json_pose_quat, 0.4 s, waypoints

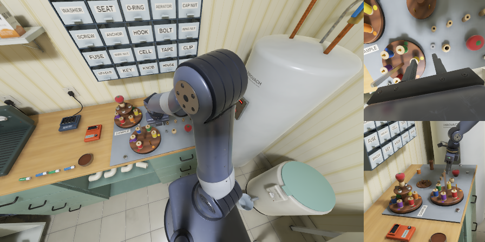R 466 182 136, 26 1 -97, 5 -100 0, 42. Base. Camera 22 145 700, 61 -13 -78, -20 -98 1
{"arm": {"position": [0.466, 0.182, 0.136], "rotation": [0.004, -0.991, -0.023, -0.130], "gripper": 0.042}, "base": [0.000, 0.000, 0.000]}

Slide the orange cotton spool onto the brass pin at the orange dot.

{"arm": {"position": [0.585, 0.090, 0.126], "rotation": [-0.001, -0.983, -0.012, -0.181]}}
